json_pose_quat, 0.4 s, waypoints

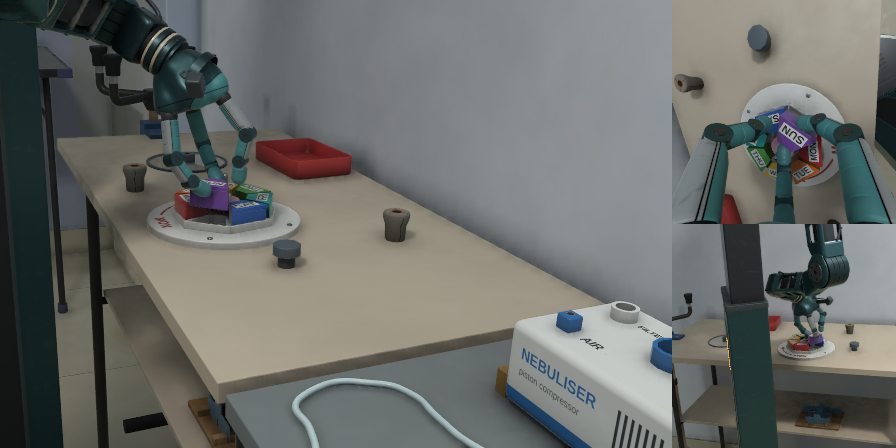R 134 227 76, 31 15 -94, -86 -38 -34, 35, tips 0 -25 153, 23 13 153, -23 13 153. Base. Camera 817 -460 338, -56 77 -31, 80 60 5
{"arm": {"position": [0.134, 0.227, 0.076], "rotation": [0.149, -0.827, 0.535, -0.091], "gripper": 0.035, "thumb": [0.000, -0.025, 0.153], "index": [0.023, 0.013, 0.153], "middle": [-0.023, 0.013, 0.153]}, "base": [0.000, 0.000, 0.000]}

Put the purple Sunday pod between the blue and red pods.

{"arm": {"position": [0.134, 0.228, 0.054], "rotation": [0.155, -0.823, 0.537, -0.096], "gripper": 0.020, "thumb": [0.000, -0.024, 0.153], "index": [0.014, 0.008, 0.149], "middle": [-0.014, 0.008, 0.150]}}
